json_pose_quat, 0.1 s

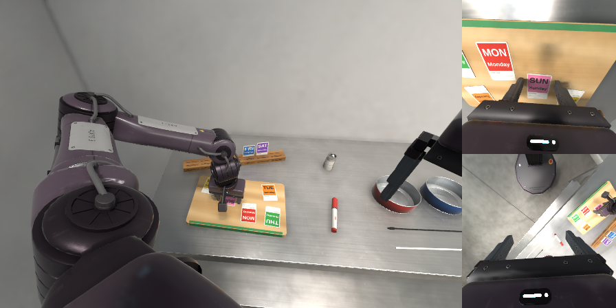R 376 8 451, 0 0 -100, 0 100 0, 110. L 402 426 32, 18 14 -97, -62 78 0, 64. Camera 108 66 675, 47 56 -68, 76 -65 0
{"right": {"position": [0.376, 0.008, 0.451], "rotation": [0.001, 0.000, -1.000, 0.000], "gripper": 0.110}, "left": {"position": [0.402, 0.426, 0.032], "rotation": [0.107, -0.328, 0.938, 0.037], "gripper": 0.064}}

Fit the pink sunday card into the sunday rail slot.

{"left": {"position": [0.402, 0.427, 0.030], "gripper": 0.036}}
